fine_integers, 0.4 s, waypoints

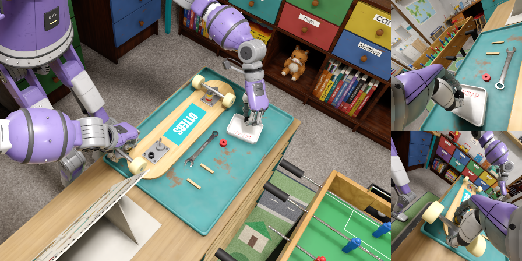R 378 -96 102, 0 -1 -100, -1 100 -1, 56, tips 16 12 124, 23 82 125, 7 84 126, -10 43 56. L 594 273 76, 0 0 -100, -82 57 0, 18, tips 16 -30 124, 24 -63 125, 6 -62 125, -10 -43 56. Base. Camera 827 -478 967, -30 53 -79, 80 59 9
37827,-9561,10245,-156,31397,-84,5616,1566,1190,12449,2303,8187,12528,727,8425,12556,-1032,4331,5579,59378,27276,7559,-14585,27808,-75,1754,1570,-2999,12420,2408,-6257,12542,575,-6250,12518,-987,-4307,5611,0,0,0

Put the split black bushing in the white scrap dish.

37833,-9562,10315,-139,31333,35,4113,1566,3090,12249,2106,7377,12446,796,7390,12410,-1031,4335,5572,59386,27268,4301,-14404,27891,-59,261,1629,-3845,12207,2282,-5722,12377,574,-5835,12338,-984,-4218,5606,-18,-19,0
